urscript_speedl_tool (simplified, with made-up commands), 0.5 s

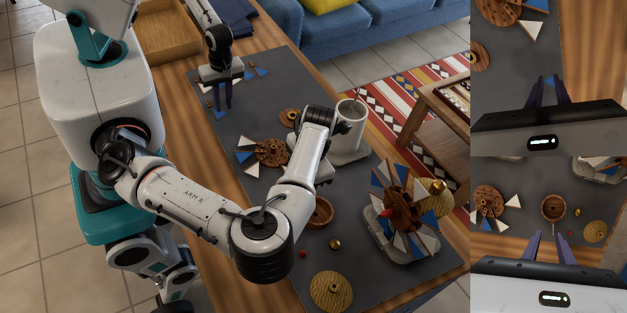R 155 790 490, 0 100 0, 38 0 -92, 38. L -44 874 877, 1 100 -1, -93 1 -38, 26. Base. Camera 1770, -1 79 61, 100 1 0

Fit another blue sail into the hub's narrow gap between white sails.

right: speedl(in_tool([0.000, 0.000, 0.000, 0.00, 0.00, 0.00]), a=5)
right: rq_move(179)
left: speedl(in_tool([-0.136, 0.049, 0.057, 0.00, -0.01, -0.02]), a=5)
left: rq_move(203)
set_base([0.000, 0.000, 0.000])
